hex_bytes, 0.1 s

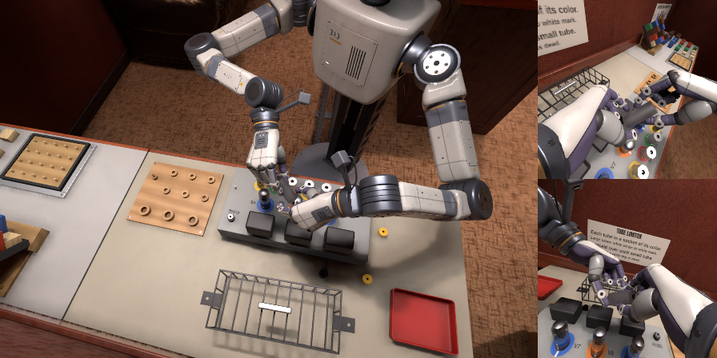R 7 600 304, 32 82 -48, -35 -37 -86, 12, tips 15 27 124, 15 64 125, 7 44 65, -10 41 57, -21 40 52. L 26 620 282, -37 69 62, 77 -14 62, 24, tips 15 -19 124, 15 -73 125, 7 -44 67, -10 -41 60, -22 -40 53. Base. Camera 854, -4 88 47, 100 4 0

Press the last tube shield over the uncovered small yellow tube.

800800800800800800FFF7FA7ED8067FA81380680180D80A8008008008008008007FF8027E4800800800BF08008008008008008007FA80B818800800800800800800800800800
